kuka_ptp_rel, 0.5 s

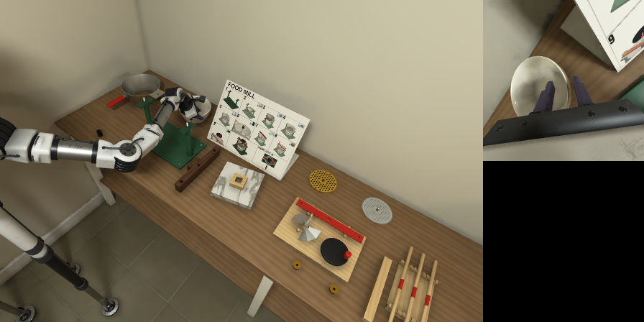R joints 52 70 -82 76 49 -61 -114, 953 -161 859, 58 -8 -81, -53 -79 -30, 36. Torso joints 679. Base. Camera 152 -862 1786, 56 31 -77, 56 -82 8

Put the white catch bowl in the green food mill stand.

PTP_REL {A1 -1.44, A2 -2.05, A3 -0.65, A4 -3.79, A5 -1.28, A6 3.14, A7 -0.98}
